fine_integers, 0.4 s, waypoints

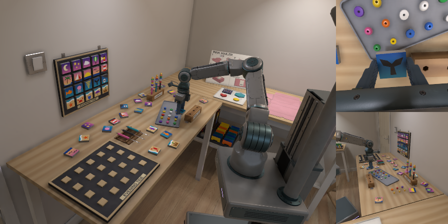R 372 -407 893, 0 -1 -100, -37 -93 1, 49. Base. Camera 408 804 1536, 3 -88 -48, -99 -8 9
37201,-40719,89252,30746,-5873,45,4937,0,0,0

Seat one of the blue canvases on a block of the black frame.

43996,-27979,89220,30738,-6011,45,4299,0,0,-1
